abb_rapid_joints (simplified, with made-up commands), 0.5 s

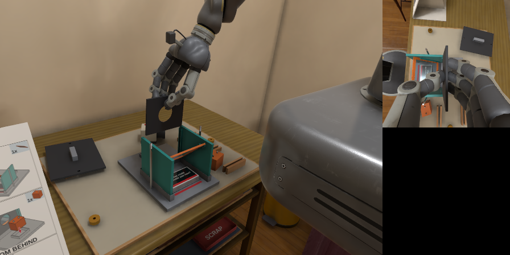R joints 49 49 41 107 -11 45 -32, 579 -8 242, 5 51 -86, 100 2 8, 0, tips 0 -13 175, 30 9 178, 0 9 177, -30 9 178. Torso joints 975. Base. Camera 19 363 504, 69 -57 -45, -61 -79 7
MoveAbsJ [48.6,49.0,40.9,107.1,-10.9,44.6,-31.7], v10, fine, tool0;
g_MoveTo 0.0;
Set_thumb [0.0,-12.6,175.3];
Set_index [30.3,9.2,177.7];
Set_middle [0.0,9.4,177.2];
Set_ring [-30.3,9.2,177.9];
Set_torso [975.4];
Set_base [0.0,0.0,0.0];

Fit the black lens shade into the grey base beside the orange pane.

MoveAbsJ [48.2,49.3,40.4,107.7,-10.6,42.5,-31.1], v20, fine, tool0;
Set_thumb [0.0,14.1,159.7];
Set_index [30.3,-6.6,170.7];
Set_middle [0.0,-3.4,170.7];
Set_ring [-30.3,-6.6,170.9];
Set_base [-0.2,0.0,0.0];
